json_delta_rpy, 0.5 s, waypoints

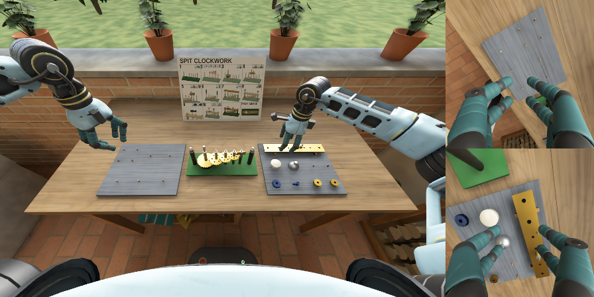R 514 -255 97, 0 0 -100, 97 -26 0, 57, tips 19 -37 131, 19 37 131, -19 37 131, -19 -37 131. L 425 334 211, 0 0 -100, 89 -46 0, 21, tips 19 19 131, 19 -18 131, -19 -19 131, -19 18 131. Base. Head 0 52. Camera 129 1 551, 61 0 -79, 0 -100 0

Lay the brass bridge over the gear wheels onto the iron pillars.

{"right": {"position": {"x": 27.2, "y": -61.9, "z": -45.9}, "rotation": {"roll": -0.4, "pitch": -0.4, "yaw": 15.0}, "thumb": {"thumb_x": 0.0, "thumb_y": -0.2, "thumb_z": 0.0}, "index": {"index_x": 0.0, "index_y": -0.2, "index_z": -0.1}, "middle": {"middle_x": 0.0, "middle_y": 0.7, "middle_z": -0.2}, "ring": {"ring_x": 0.0, "ring_y": -0.6, "ring_z": -0.2}}, "left": {"position": {"x": 0.1, "y": -0.4, "z": 0.0}, "thumb": {"thumb_x": 0.0, "thumb_y": 0.5, "thumb_z": 0.0}, "index": {"index_x": 0.0, "index_y": -0.3, "index_z": 0.1}, "middle": {"middle_x": 0.0, "middle_y": 0.2, "middle_z": 0.0}, "ring": {"ring_x": 0.0, "ring_y": -0.5, "ring_z": 0.4}}, "base": {"forward": -0.1, "left": 0.2, "turn_left": 0.0}}
